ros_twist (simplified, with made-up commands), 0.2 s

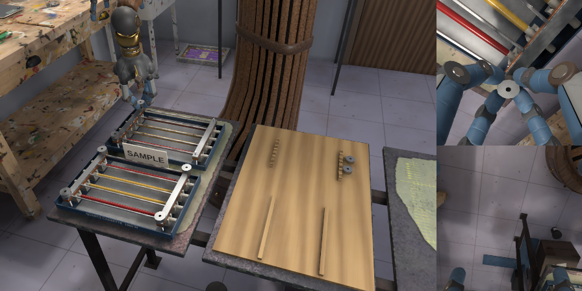R 462 -353 236, 0 0 -100, 0 100 0, 195, tips 0 -110 179, 109 0 179, 0 109 179, -109 0 179. L 631 81 77, 0 0 -100, 91 42 0, 21, tips 0 20 178, 22 0 178, 0 -21 178, -19 0 178. Camera 1049 1027 730, -48 -59 -65, -77 63 -1

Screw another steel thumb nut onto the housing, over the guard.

right_twist: {linear: {x: 0.000, y: 0.000, z: 0.000}, angular: {x: 0.00, y: 0.00, z: 0.00}}
right_gripper: {position: 0.195}
right_thumb: {thumb_x: 0.000, thumb_y: 0.000, thumb_z: 0.000}
right_index: {index_x: 0.000, index_y: 0.000, index_z: 0.000}
right_middle: {middle_x: 0.000, middle_y: 0.000, middle_z: 0.000}
right_ring: {ring_x: 0.000, ring_y: 0.000, ring_z: 0.000}
left_twist: {linear: {x: -0.004, y: 0.000, z: -0.011}, angular: {x: 0.00, y: 0.00, z: 0.00}}
left_gripper: {position: 0.007}
left_thumb: {thumb_x: 0.000, thumb_y: 0.000, thumb_z: 0.000}
left_index: {index_x: 0.000, index_y: 0.000, index_z: 0.000}
left_middle: {middle_x: 0.000, middle_y: 0.000, middle_z: 0.000}
left_ring: {ring_x: 0.000, ring_y: 0.000, ring_z: 0.000}
